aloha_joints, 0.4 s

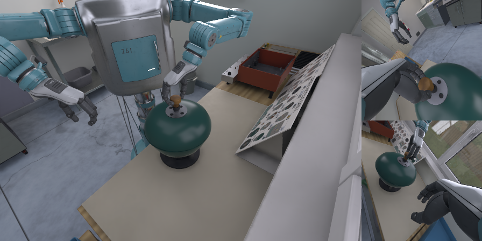R joints 117 60 -113 102 116 -51 -25, 481 -240 1142, -1 0 -100, 52 85 0, 39, tips 15 20 125, 24 73 125, 6 74 125. L joints 85 37 -79 102 94 -61 -16, 456 63 1103, 0 0 -100, -22 97 0, 32, tips 16 -25 124, 24 -73 125, 6 -70 125. Torso joints 398. Base. Camera 962 -100 1492, -69 24 -68, 37 93 -5
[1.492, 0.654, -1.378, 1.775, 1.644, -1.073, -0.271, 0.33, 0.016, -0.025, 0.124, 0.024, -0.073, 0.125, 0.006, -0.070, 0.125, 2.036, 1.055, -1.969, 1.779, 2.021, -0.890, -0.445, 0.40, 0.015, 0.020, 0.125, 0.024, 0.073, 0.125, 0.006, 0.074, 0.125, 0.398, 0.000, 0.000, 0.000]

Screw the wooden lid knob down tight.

[1.494, 0.370, -1.328, 1.254, 2.016, -1.572, -1.339, 0.17, 0.016, -0.041, 0.120, 0.023, -0.063, 0.123, 0.006, -0.060, 0.122, 2.033, 1.053, -1.970, 1.778, 2.021, -0.887, -0.446, 0.40, 0.015, 0.021, 0.125, 0.024, 0.073, 0.125, 0.006, 0.074, 0.125, 0.399, 0.000, 0.000, 0.000]
